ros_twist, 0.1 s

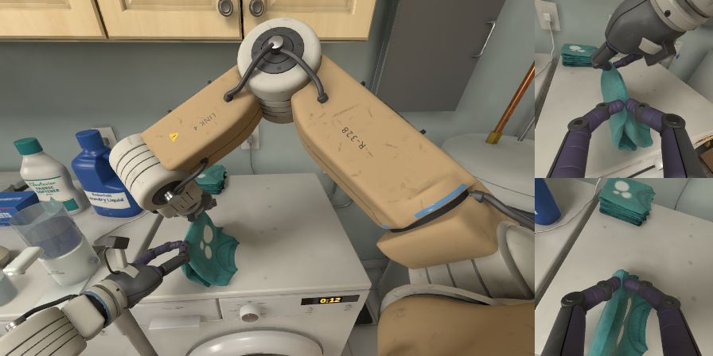R 522 -241 135, 57 -38 -73, -46 -88 10, 2, tips 0 -11 144, 0 7 144. L 445 -153 134, 43 -86 -30, -84 -49 22, 0, tips 0 9 144, 0 -7 144. Base. Head -45 31. Camera 90 -64 499, 60 -60 -52, -70 -71 0

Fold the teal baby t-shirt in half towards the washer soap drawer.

right_twist: {linear: {x: 0.036, y: 0.039, z: -0.029}, angular: {x: -0.04, y: -0.01, z: 0.01}}
right_gripper: {position: 0.000}
right_thumb: {thumb_x: 0.000, thumb_y: 0.000, thumb_z: 0.000}
right_index: {index_x: 0.000, index_y: 0.000, index_z: 0.000}
left_twist: {linear: {x: 0.035, y: 0.040, z: -0.026}, angular: {x: -0.07, y: 0.07, z: 0.03}}
left_gripper: {position: 0.000}
left_thumb: {thumb_x: 0.000, thumb_y: 0.000, thumb_z: 0.000}
left_index: {index_x: 0.000, index_y: 0.000, index_z: 0.000}
cmd_vel: {linear: {x: 0.000, y: 0.000}, angular: {z: 0.00}}
head: {pan: 0.00, tilt: 0.00}
